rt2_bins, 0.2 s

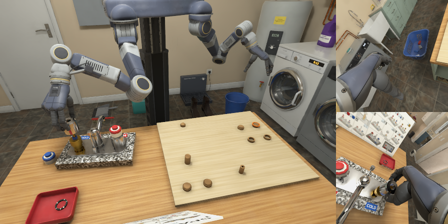R 374 -527 155, 0 0 -100, 89 -45 0, 42, tips 15 17 124, 24 74 125, 6 74 126, -10 43 56, -22 42 51. L 348 424 169, 0 0 -100, -80 -60 0, 96, tips 15 12 123, 21 -106 124, 4 -106 125, -13 -107 122, -28 -104 102. Base. Camera 1005 -417 539, -76 34 -55, 42 91 -2

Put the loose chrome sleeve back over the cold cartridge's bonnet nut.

0 128 127 117 127 129 128 183 128 128 128 128 128 128 128 128 128 128 128 128 128 128 128 128 128 128 128 128 128 0 128 128 128 128 128 128 128 128 128 128 128 128 128 128 128 128 128 128
